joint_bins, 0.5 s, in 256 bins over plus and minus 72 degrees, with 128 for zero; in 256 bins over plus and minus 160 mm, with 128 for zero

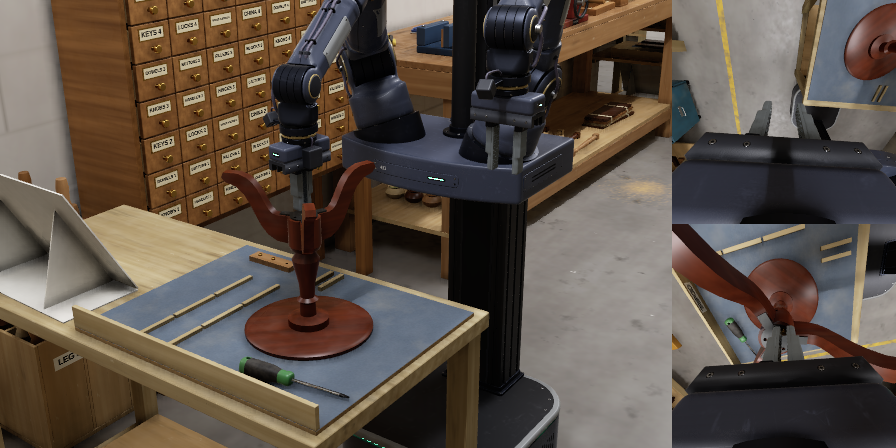R joints -46 62 -41 77 20 58 108, 532 -10 264, 0 0 -100, -99 15 0, 8. L joints -3 17 -20 94 -15 65 -10, 439 356 378, 0 0 -100, 0 -100 0, 34. Torso joints 578. Base. Camera 1725 1027 848, -72 -58 -37, -62 79 -3

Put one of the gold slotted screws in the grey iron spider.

122 134 114 128 143 132 185 0 128 128 128 128 128 128 128 79 128 128 128 128
